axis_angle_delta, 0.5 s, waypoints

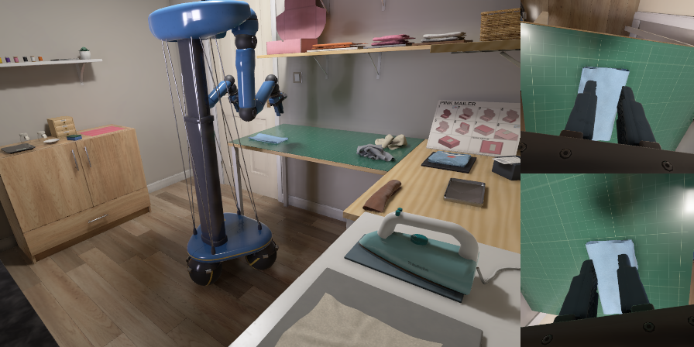R 407 -172 1022, 34 0 -94, -94 -1 -34, 26. L 406 197 1021, 34 0 -94, 94 0 34, 26. Base. Camera -1194 -1401 1380, 70 62 -36, 65 -76 -6

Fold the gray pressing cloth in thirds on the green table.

right position: 0.0 0.0 0.0
left position: 0.0 0.0 0.1
base: 0.0 -1.8 0.0
